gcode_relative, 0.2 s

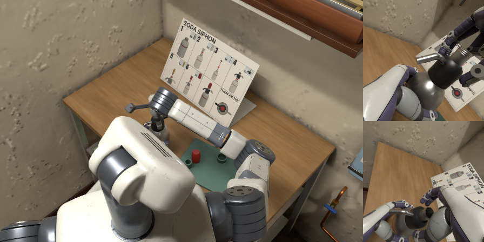R 605 -95 206, 0 0 -100, 100 3 0, 61, tips 12 8 124, 24 84 125, 7 85 125, -10 41 58, -22 40 52. L 606 -106 105, 25 -93 -26, -97 -26 -1, 71, tips 16 -5 125, 21 -90 125, 4 -91 126, -12 -93 122, -27 -91 108. Base. Camera -269 -41 1240, 63 -10 -77, -17 -99 -1

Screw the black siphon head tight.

T1 G91 G1 X-0.2 Y-0.2 Z27.0 A0.0 B0.0 C0.0 S64.8
T1 M100 (thumb) 1.0 2.7 0.1
T1 M100 (index) 0.0 -1.7 0.1
T1 M100 (middle) -1.0 -0.1 0.1
T1 M100 (ring) 0.0 0.7 3.5
T1 M100 (little) 0.1 -1.3 0.8
T2 G91 G1 X0.0 Y0.0 Z0.0 A0.0 B0.0 C0.0 S55.7
T2 M100 (thumb) 0.0 2.1 0.0
T2 M100 (index) 0.8 -1.0 -0.1
